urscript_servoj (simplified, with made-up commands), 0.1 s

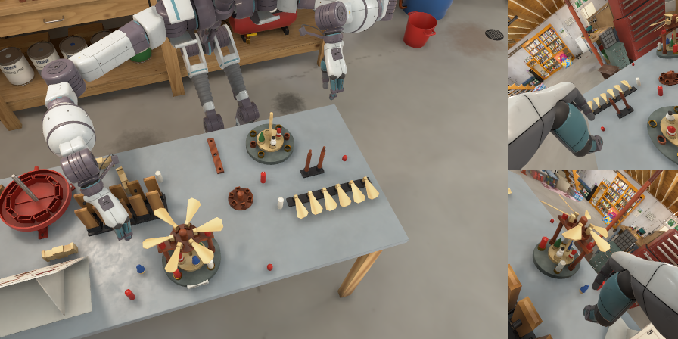R joints 116 74 -75 78 89 -57 -14, 818 -641 152, 7 -9 -99, 97 25 5, 23, tips 21 28 153, 22 88 155, 9 54 93. L joints 120 59 -62 128 69 -89 56, 656 194 277, 5 -1 -100, -99 13 -5, 22, tips 21 -28 153, 22 -87 154, 9 -54 93. Torso joints 324. Base. Camera 1475 -479 1299, -50 23 -83, 42 91 0
right: servoj([2.0284, 1.2916, -1.3029, 1.3634, 1.5500, -0.9982, -0.2364])
right: rq_move(206)
right: set_thumb([0.021, 0.028, 0.153])
right: set_index([0.022, 0.088, 0.155])
right: set_middle([0.009, 0.054, 0.093])
left: servoj([2.0942, 1.0377, -1.0758, 2.2282, 1.2102, -1.5613, 0.9837])
left: rq_move(208)
left: set_thumb([0.021, -0.028, 0.153])
left: set_index([0.022, -0.087, 0.154])
left: set_middle([0.009, -0.054, 0.093])
set_torso([0.324])
set_base([0.000, 0.000, 0.0000])

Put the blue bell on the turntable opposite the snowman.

right: servoj([2.0071, 1.1911, -1.3312, 1.2343, 1.5403, -0.9301, -0.2781])
right: set_thumb([0.022, 0.028, 0.153])
left: servoj([2.0940, 1.0386, -1.0750, 2.2291, 1.2113, -1.5607, 0.9840])
set_base([0.000, 0.000, -0.0002])
